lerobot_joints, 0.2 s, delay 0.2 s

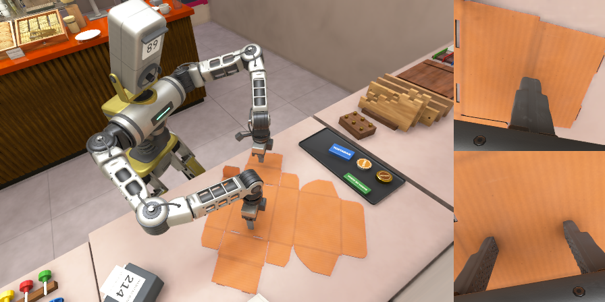R joints 78 23 -87 78 -101 86 -136, 505 -97 15, 1 0 -100, -19 98 0, 73. L joints 105 34 -119 103 -81 68 -105, 434 139 48, 0 0 -100, -19 98 0, 0. Torso joints 330. Base. Camera 717 -487 829, -41 56 -72, 87 48 -12
{"right_j1.pos": 78.0, "right_j2.pos": 23.3, "right_j3.pos": -87.1, "right_j4.pos": 78.5, "right_j5.pos": -100.6, "right_j6.pos": 85.8, "right_j7.pos": -135.6, "right_grip.pos": 67, "left_j1.pos": 105.3, "left_j2.pos": 33.6, "left_j3.pos": -119.0, "left_j4.pos": 102.8, "left_j5.pos": -81.1, "left_j6.pos": 67.6, "left_j7.pos": -105.1, "left_grip.pos": 0, "t1.pos": 330.3, "forward.pos": 0.0, "left.pos": 0.0, "turn_left.pos": 0.0}

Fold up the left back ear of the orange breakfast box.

{"right_j1.pos": 77.1, "right_j2.pos": 23.0, "right_j3.pos": -87.6, "right_j4.pos": 77.9, "right_j5.pos": -100.9, "right_j6.pos": 85.0, "right_j7.pos": -135.7, "right_grip.pos": 68, "left_j1.pos": 99.6, "left_j2.pos": 28.7, "left_j3.pos": -117.8, "left_j4.pos": 79.6, "left_j5.pos": -76.7, "left_j6.pos": 69.1, "left_j7.pos": -122.9, "left_grip.pos": 0, "t1.pos": 330.6, "forward.pos": -0.2, "left.pos": 0.0, "turn_left.pos": 0.0}
